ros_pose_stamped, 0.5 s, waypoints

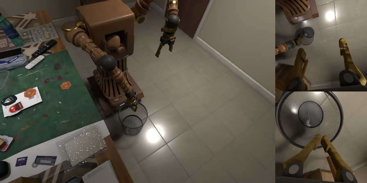R 477 -32 375, 22 10 -97, 83 50 24, 1. L 388 230 807, 0 0 -100, 0 100 0, 100. Camera 900 -339 1428, -44 34 -83, 53 85 6
right_pose: {position: {x: 0.4766, y: -0.0324, z: 0.3748}, orientation: {x: 0.490, y: 0.863, z: 0.098, w: 0.069}}
right_gripper: {position: 0.0013}
left_pose: {position: {x: 0.3877, y: 0.2301, z: 0.8072}, orientation: {x: 0.000, y: -1.000, z: -0.001, w: 0.001}}
left_gripper: {position: 0.1000}

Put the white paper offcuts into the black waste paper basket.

right_pose: {position: {x: 0.4883, y: -0.0208, z: 0.2893}, orientation: {x: 0.516, y: 0.841, z: 0.134, w: 0.088}}
right_gripper: {position: 0.0051}
left_pose: {position: {x: 0.3877, y: 0.2300, z: 0.8072}, orientation: {x: 0.000, y: -1.000, z: -0.002, w: 0.000}}
